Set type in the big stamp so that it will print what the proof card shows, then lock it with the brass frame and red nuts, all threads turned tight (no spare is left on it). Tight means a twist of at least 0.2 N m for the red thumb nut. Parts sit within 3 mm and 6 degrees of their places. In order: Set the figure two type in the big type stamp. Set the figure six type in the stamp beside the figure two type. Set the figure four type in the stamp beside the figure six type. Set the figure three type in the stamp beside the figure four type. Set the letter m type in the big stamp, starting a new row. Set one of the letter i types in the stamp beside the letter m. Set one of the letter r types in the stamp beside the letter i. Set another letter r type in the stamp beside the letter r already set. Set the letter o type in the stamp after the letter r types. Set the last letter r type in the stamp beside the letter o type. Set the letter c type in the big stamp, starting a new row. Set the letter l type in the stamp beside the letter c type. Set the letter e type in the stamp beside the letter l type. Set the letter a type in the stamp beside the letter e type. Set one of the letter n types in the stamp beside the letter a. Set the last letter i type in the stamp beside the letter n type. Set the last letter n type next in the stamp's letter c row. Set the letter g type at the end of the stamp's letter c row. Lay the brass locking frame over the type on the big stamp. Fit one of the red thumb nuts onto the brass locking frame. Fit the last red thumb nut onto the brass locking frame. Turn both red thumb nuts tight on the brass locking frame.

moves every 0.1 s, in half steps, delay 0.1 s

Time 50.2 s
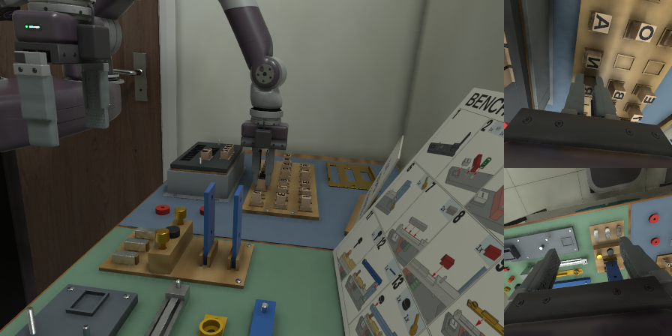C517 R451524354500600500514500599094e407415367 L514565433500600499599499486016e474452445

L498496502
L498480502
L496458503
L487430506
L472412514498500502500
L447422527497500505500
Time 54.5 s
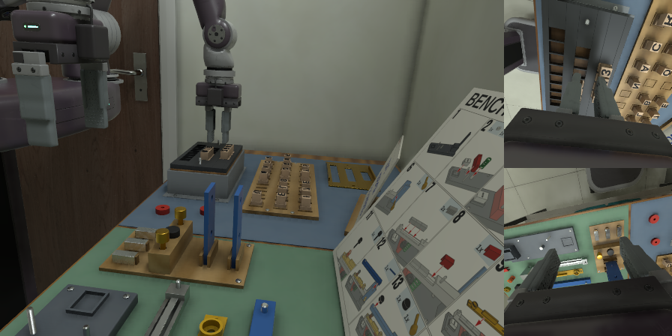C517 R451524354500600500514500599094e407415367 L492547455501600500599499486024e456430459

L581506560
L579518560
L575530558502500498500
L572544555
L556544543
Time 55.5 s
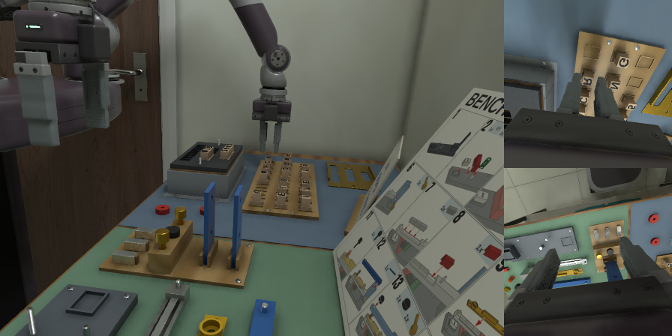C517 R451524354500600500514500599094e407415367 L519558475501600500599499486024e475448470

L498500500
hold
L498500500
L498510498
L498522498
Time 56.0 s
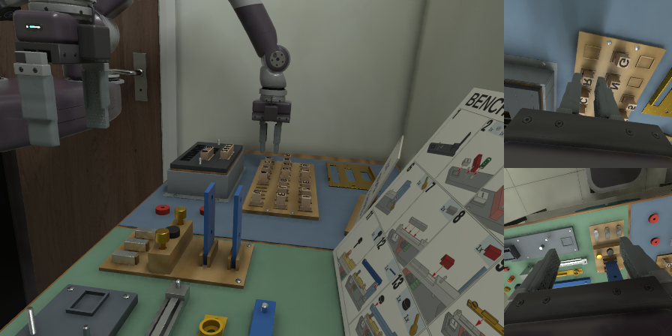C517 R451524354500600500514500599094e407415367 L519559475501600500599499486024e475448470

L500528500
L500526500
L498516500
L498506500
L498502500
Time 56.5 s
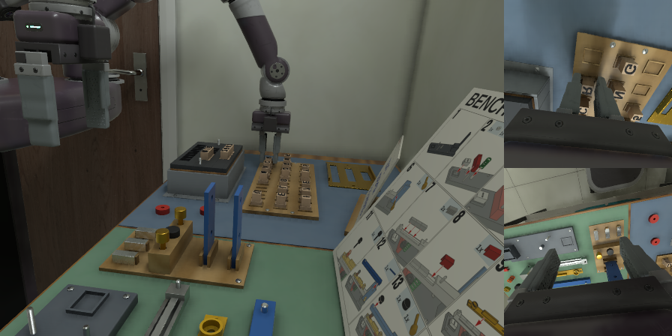C517 R451524354500600500514500599094e407415367 L519565475501600500599499486024e477452470

hold
hold
L498498498500500500476
hold
hold
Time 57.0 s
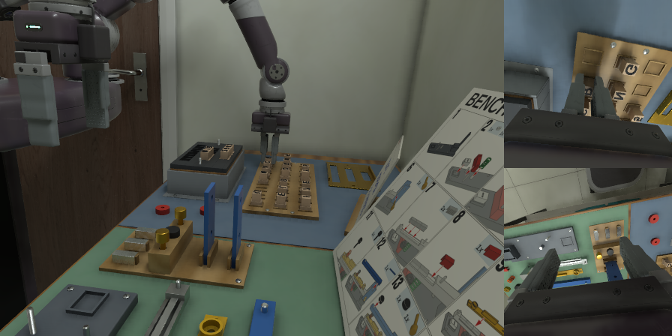C517 R451524354500600500514500599094e407415367 L519566475501600500599499486016e477453470

hold
L500494500
L500480500
L498462500
L489436495
L478418487
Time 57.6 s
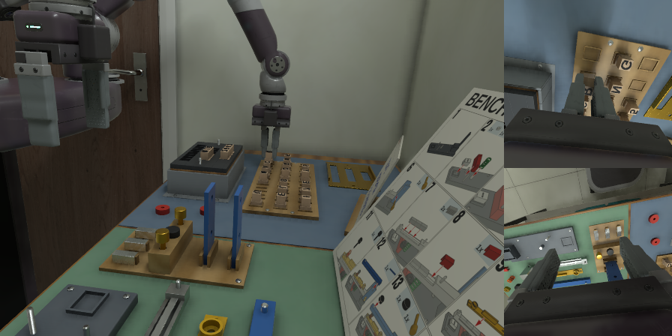C517 R452524354500600500514500599094e407415367 L519558475501600500599499486016e474447470

L454422474498500502500
L432438461497500505500
L417460451495500507500
L410482446493500507500
L410494444493500507500
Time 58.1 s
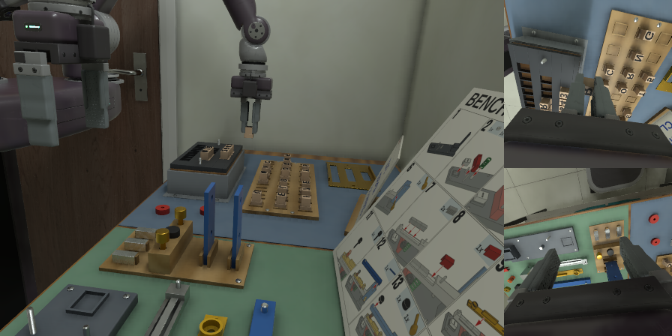C517 R451524354500600500514500599094e408415367 L501544464499600497599501486016e459432465

L410498446495500507500
L425508456495500507500
Re500502500 L445516469e496494486
L469524482
L489528491
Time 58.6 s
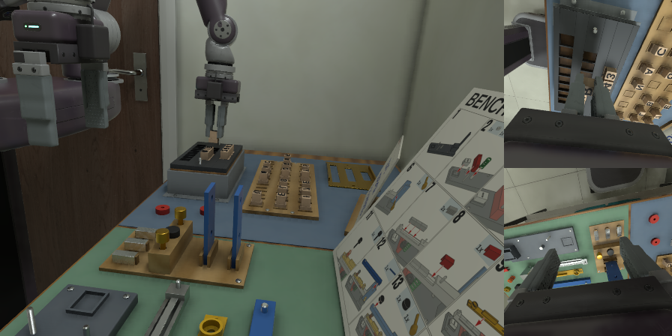C517 R451524354500600500514500599094e407415367 L484547453495600494599504486016e454429460

L496518499
hold
hold
hold
L500504500
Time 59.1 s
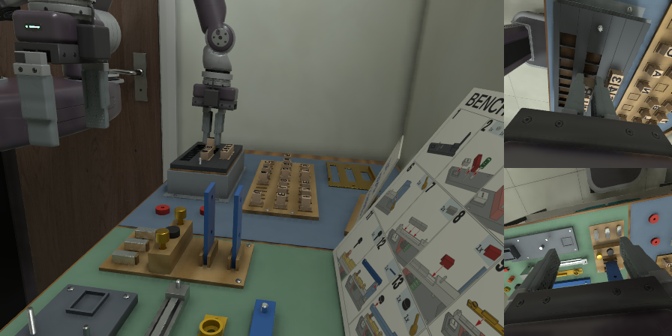C517 R451524354500600500514500599094e407415367 L483549453495600494599504486016e456430460

L500508500
L498508500
L498506500
L502504502
L505502503
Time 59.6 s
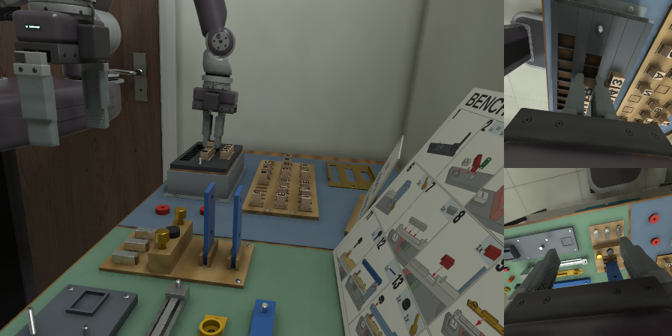C517 R451524354500600500514500599094e407415367 L484552453495600494599504486016e458432459

L501504504503500495500
L498506502507500493500
L498510500509502493500
L496510501507502493500
L496504501503500495500
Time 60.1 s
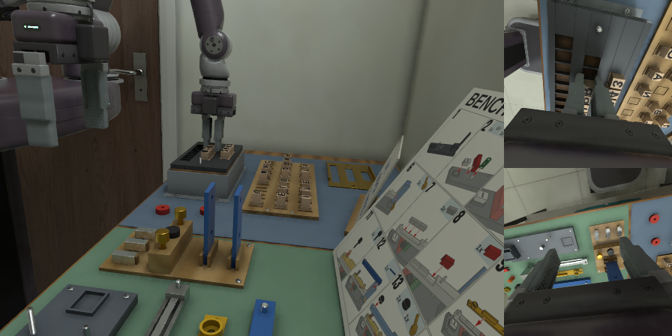C517 R451524354500600500514500599094e407415367 L484554453500600499599500485016e458432457

L498500500
hold
hold
L498500500500500500510
L498500500500500500508
hold
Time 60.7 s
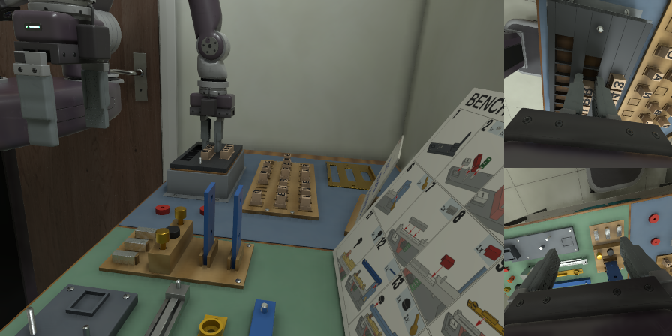C517 R451524354500600500514500599094e407415367 L484554453501600500599499486026e458432457

hold
L500488500
L500474500
L518468500
L551470501
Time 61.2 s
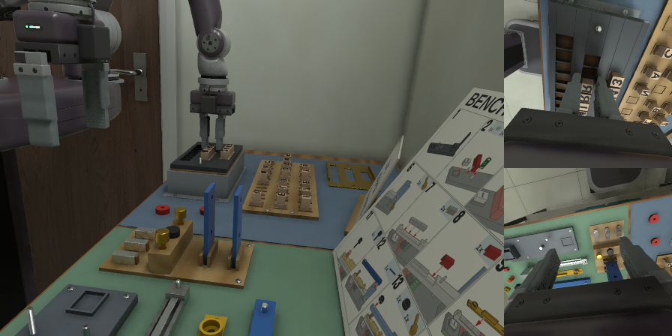C517 R451524354500600500514500599094e407415367 L485550453501600500599499486024e455430457

L581482501
L595498499
L597514499
L595526499
L591534500
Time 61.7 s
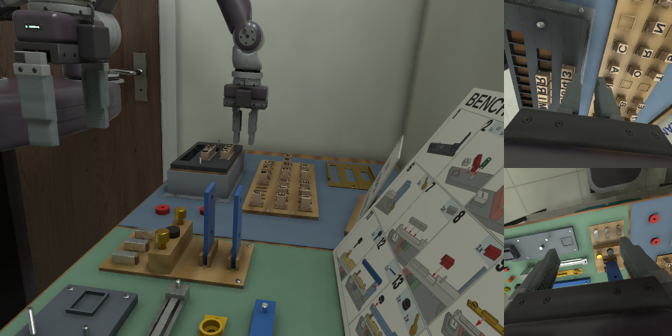C517 R452524354500600500514500599094e407415367 L508549453500600500599500486024e468438458

L591540500
L575534500
L552524499
L528514500
L510504501
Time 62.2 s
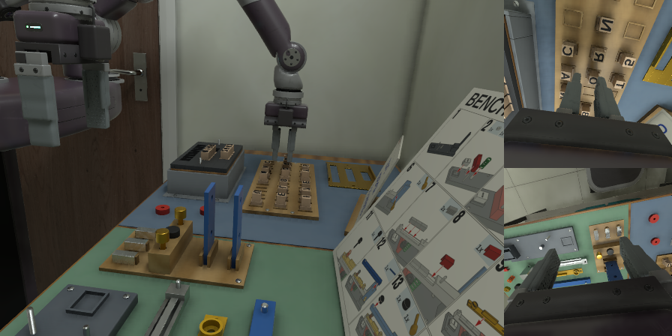C517 R452524354500600500514500599094e407415368 L528558453500600500599500486024e479452457

hold
hold
hold
hold
L498512498
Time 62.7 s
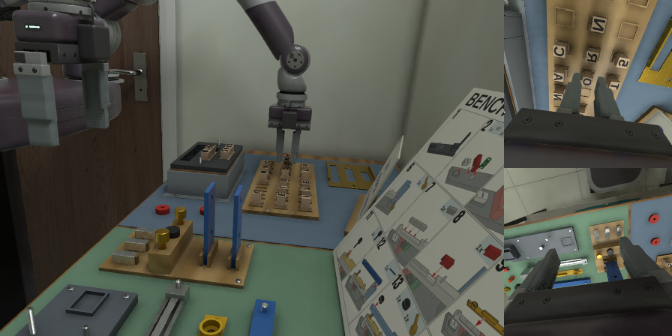C517 R451524354500600500514500599094e407415367 L528558453501600500599499486024e479452457

L497524496500498500500
L498528498
L498524500
L498516500
L498508500
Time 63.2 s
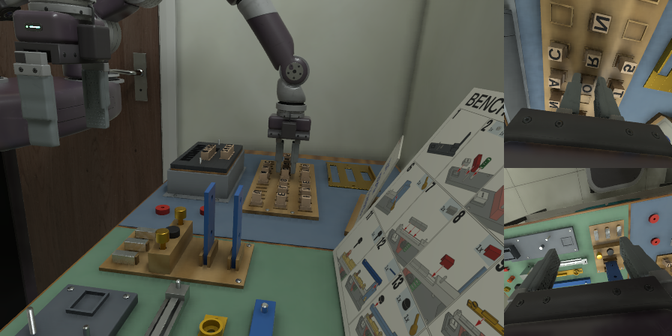C517 R451524354500600500514500599094e407415367 L528565452500600500599500486024e481457457

hold
hold
L498498500500500498476
hold
hold
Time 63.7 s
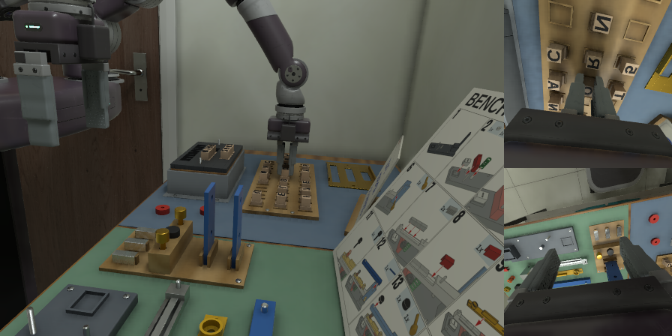C517 R451524354500600500514500599094e407415367 L528565452501600500599499486016e481457457

hold
L498496500
L498482500
L496462501
L484438502500500502500
L468424504
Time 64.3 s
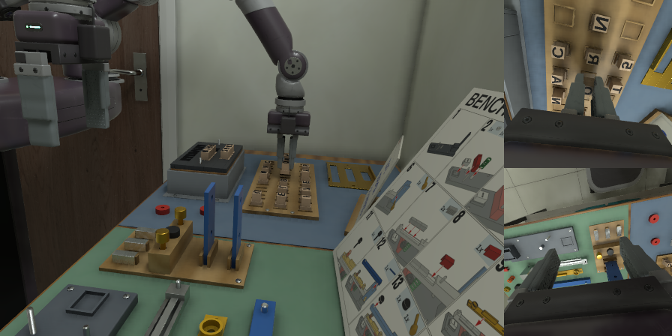C517 R452524354500600500514500599094e407415367 L527557452501600500599499487016e478451457

L441432508498500502500
L413448512497500505500
L399462514495500507500
L397472514495500507500
L393484515495502507500
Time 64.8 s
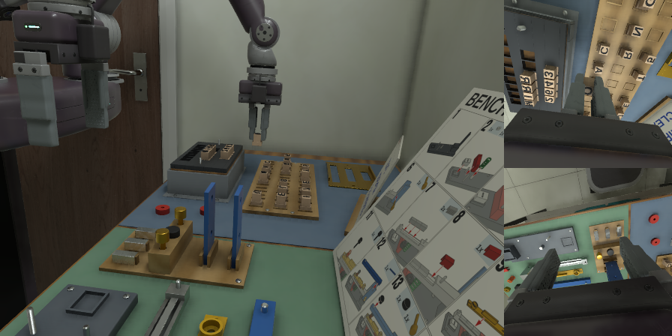C517 R451524354500600500514500599094e407415367 L505544455499600497599501487016e462433460

L393496515495502507500
L411506510497500506500
L432514507
L462524503
L486530500
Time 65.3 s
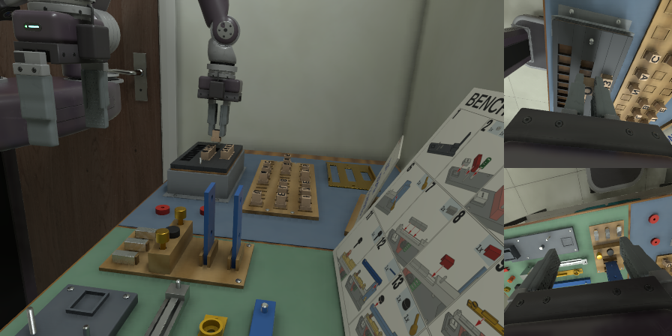C517 R451524354500600500514500599094e407415367 L485547458495600494599504486016e454429462

L498520498
hold
hold
hold
hold
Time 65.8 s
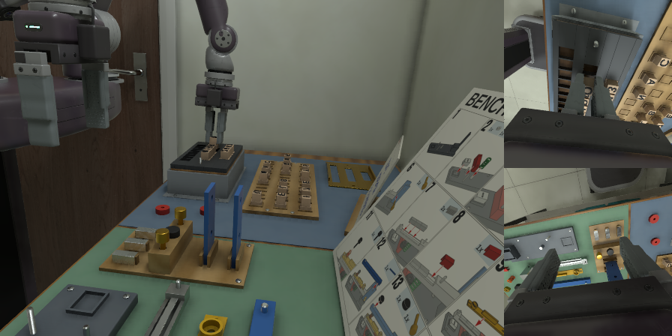C517 R451524354500600500514500599094e407415367 L484550458495600494599504486016e456431462

L498502500498502500500
L498506500
L498506500
L498504500
L500502502
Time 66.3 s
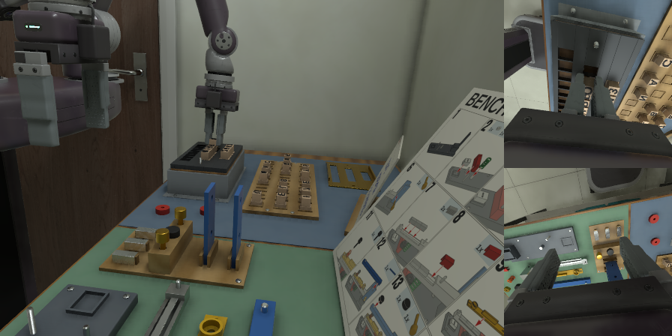C517 R451524354500600500514500599094e407415367 L484551458495600493599504485016e457432462

L505502503
L502506502504500497500
L498508500509500493500
L498508500509500491500
L496508501507500493500
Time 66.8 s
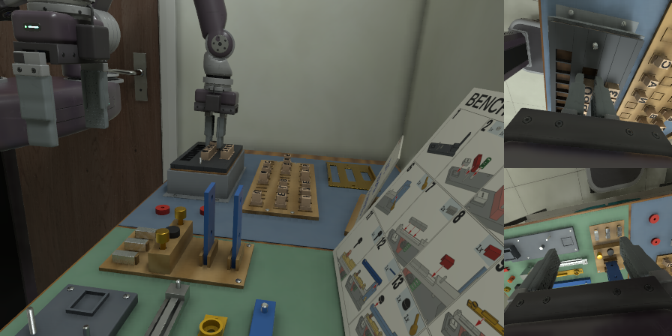C517 R451524353500600500514500599094e407415367 L485553458499600498599501485016e458432461

hold
hold
L498500500
hold
L498500500500500500510
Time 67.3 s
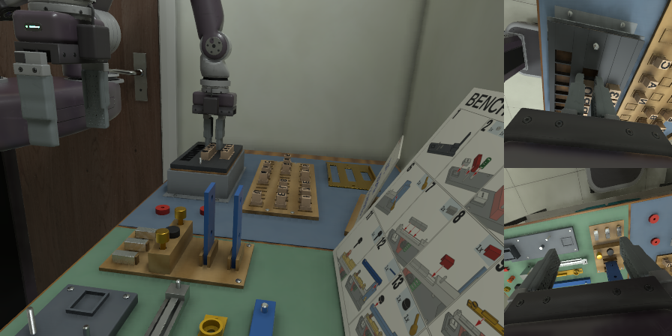C517 R451524354500600500514500599094e407415367 L485554458500600500599500485016e457432460

L498500500500500500508
hold
hold
L498496500
L498482500
L506468501
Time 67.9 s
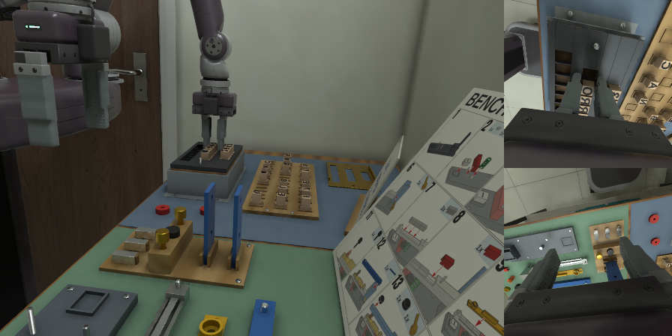C517 R451524354500600500514500599094e407415367 L484553458500600500599500485024e456431460

L535468503
L570476507
L590492510
L599506513
L599520513
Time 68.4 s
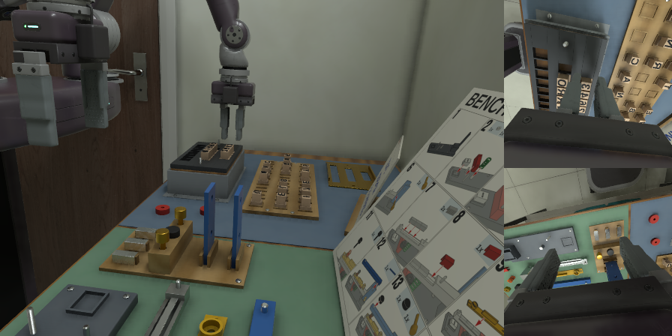C517 R451524354500600500514500599094e407415367 L501548459500600500599500485024e463435462

L596530511
L592538510499498496500
L584538509
L564530507
L541518505502500498500
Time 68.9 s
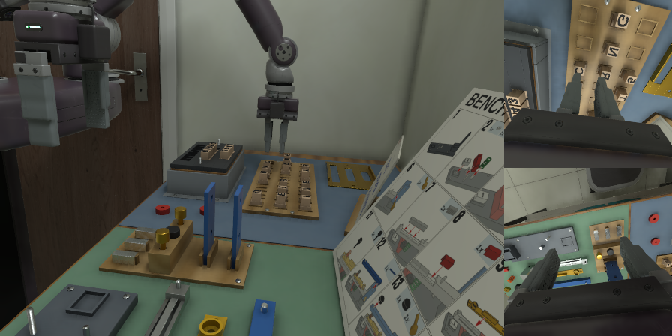C517 R452524354500600500514500599094e407415367 L526556462500600499599500486024e478451463

L519508504
L506502499
hold
L498498500
L498500500
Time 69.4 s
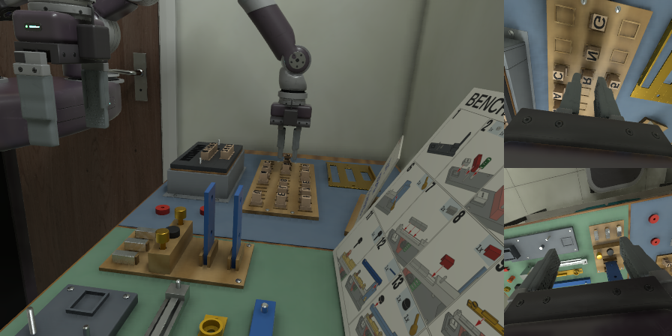C517 R451524354500600500514500599094e407415367 L530558463501600500599499486024e479453463

L498510500
L498522500500500498500
L498526500
L496524501
L498516500
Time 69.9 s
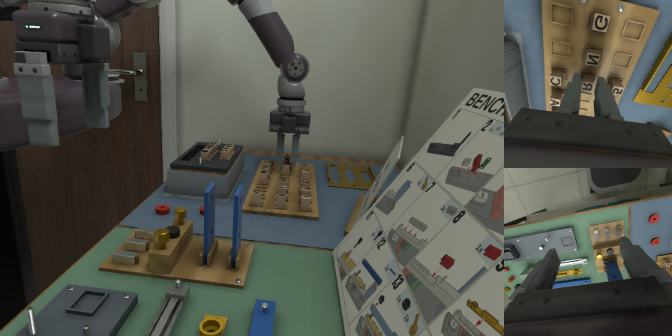C517 R451524354500600500514500599094e407415367 L530564463501600500599499486024e481456463

L498508500
hold
hold
L498498500500500500476
hold
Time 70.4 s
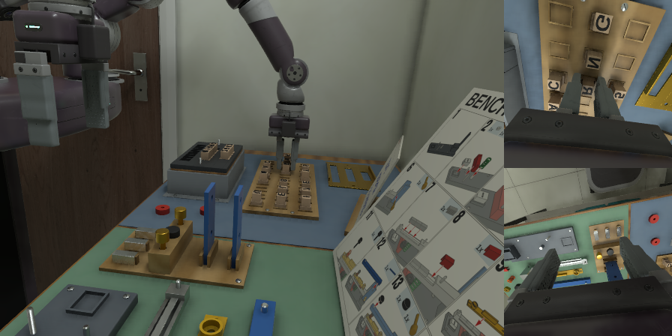C517 R451524354500600500514500599094e407415367 L530565463501600500599499486016e481457463

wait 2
L498496500
L498480500
L496462501
L484438500
L466422499498500502500
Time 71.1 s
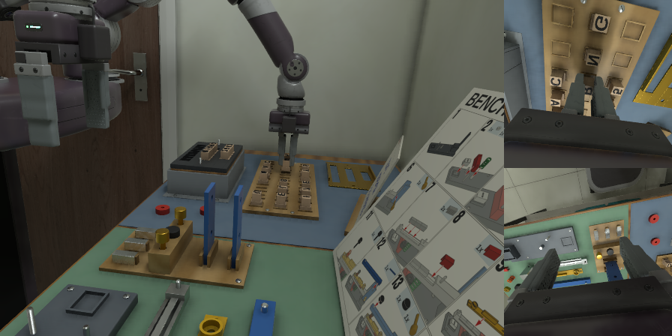C517 R452524354500600500514500599094e407415367 L529560463501600500599499486016e478451463

L437432498497500505500
L413450502497500505500
L399462502497500506500
L395472500495500507500
L393484500495502507500
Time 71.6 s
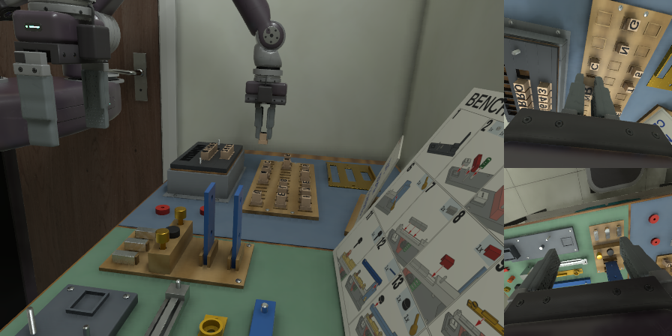C517 R451524354500600500514500599094e407415367 L509545463499600497599501486016e462434464

L393494500495502507500
L409506500497500506500
L433514499497500506500
L459524497
L486528498
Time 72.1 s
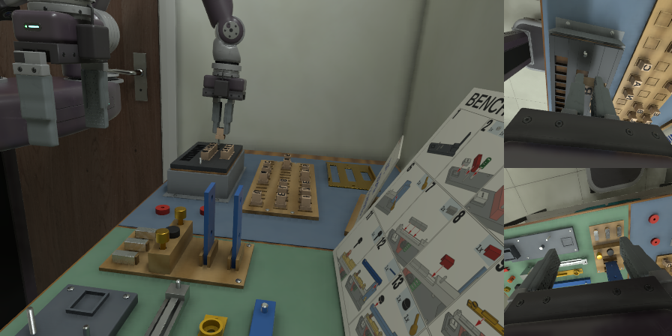C517 R451524354500600500514500599094e407415367 L486546463495600493599504485016e455430465

L496520499
hold
hold
hold
hold
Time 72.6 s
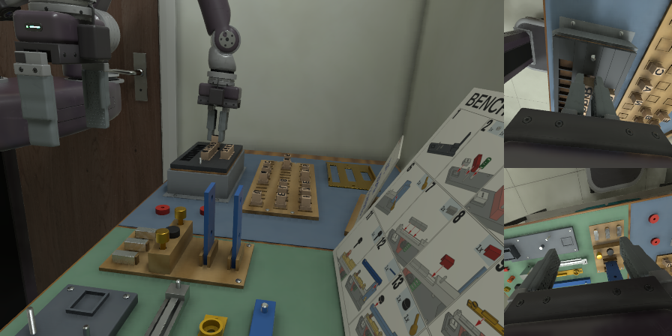C517 R451524354500600500514500599094e407415367 L485550462494600493599505485016e456431465

L500502500
L500506500502498498500
L498506498
L498504498
L500502502
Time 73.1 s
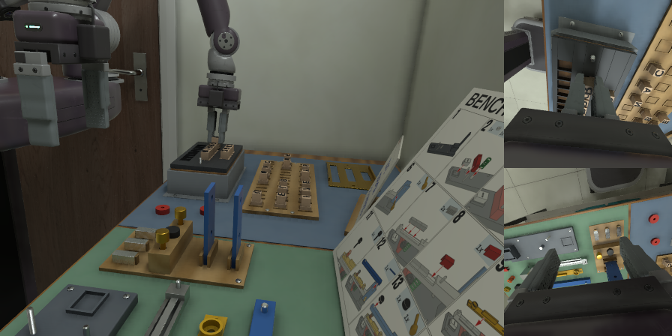C517 R451524354500600500514500599094e407415367 L485551462495600494599504486016e457432465

L503502506
L501506504503500495500
L500508502509500493500
L498510500509500493500
L498508500507500493500
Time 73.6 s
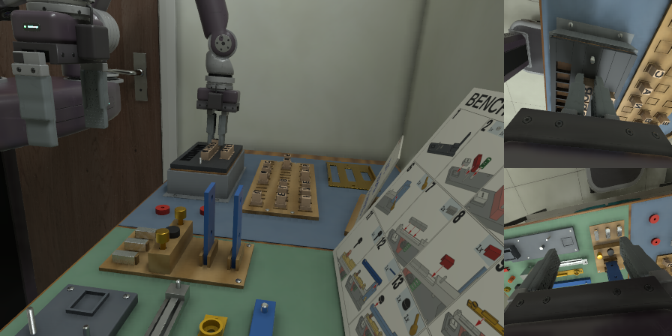C517 R451524353500600500514500599094e407415367 L485553462498600498599501486016e458432463

L498504500503500495500
hold
hold
L498500500500500500510
L498500500500500500508
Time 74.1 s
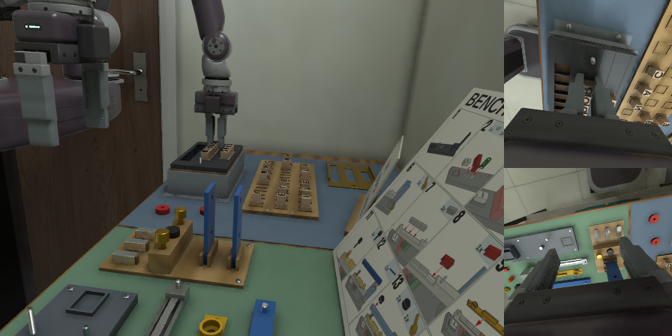C517 R451524354500600500514500599094e407415367 L485554462501600500599499486016e457432463

hold
hold
L498490500
L500474500
L520466501
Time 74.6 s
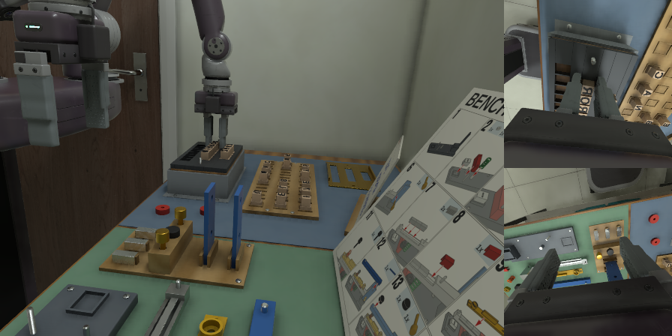C517 R451524354500600500514500599094e407415367 L485552462501600500599499486024e456431463

L553470503
L581486505
L596502507
L594522507
L586544506
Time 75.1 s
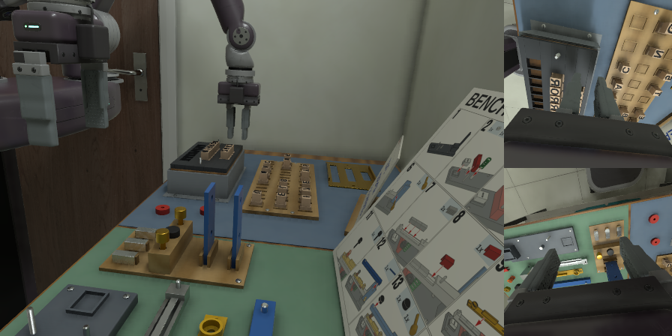C517 R451524354500600500514500599094e407415367 L504548463500600500599500486024e465437464

L565548505
L545538504
L524522501
L508508501
L500500500
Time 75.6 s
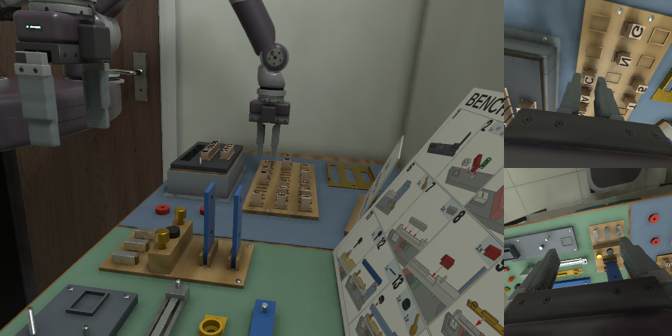C517 R451524354500600500514500599094e407415367 L518558464500600500599500486024e474447464

hold
hold
hold
L498512500
L500524500
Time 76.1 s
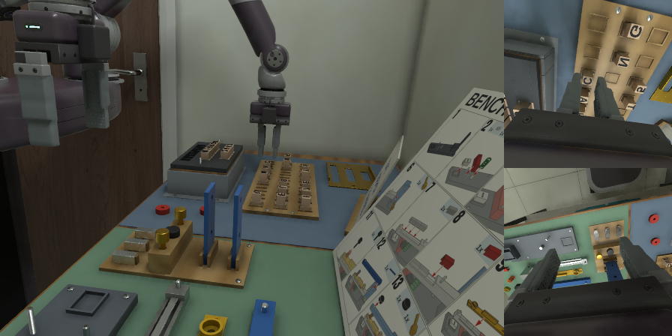C517 R451524354500600500514500599094e407415367 L518559464501600500599499486024e474447464

L500528500
L498526500
L496516501
L498506500
hold
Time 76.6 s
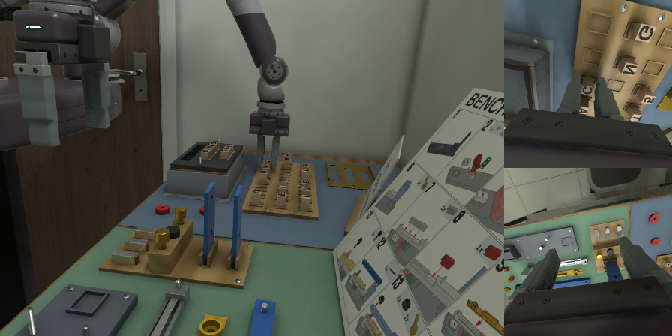C517 R451524354500600500514500599094e407415367 L518565464501600500599499486024e477452464

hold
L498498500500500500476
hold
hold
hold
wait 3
